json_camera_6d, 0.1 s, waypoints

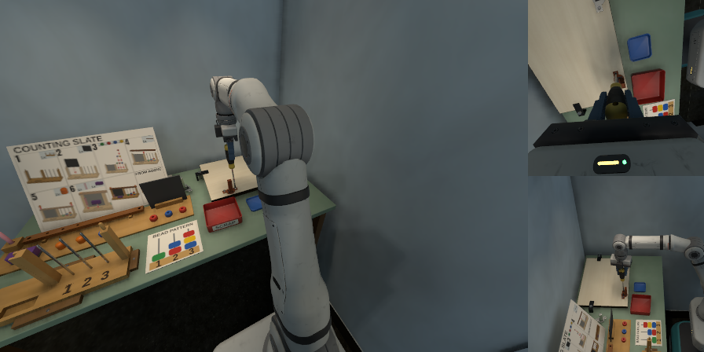R -125 -82 667, 0 83 56, 29 54 -79, 31. Base. Camera 515, 0 -82 -58
{"arm": {"position": [-0.125, -0.082, 0.667], "rotation": [0.958, -0.157, 0.239, 0.286, 0.540, -0.792], "gripper": 0.031}, "base": [0.000, 0.000, 0.000]}

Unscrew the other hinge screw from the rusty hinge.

{"arm": {"position": [-0.125, -0.083, 0.668], "rotation": [0.823, -0.313, 0.474, 0.568, 0.465, -0.679], "gripper": 0.001}, "base": [0.000, 0.000, 0.000]}
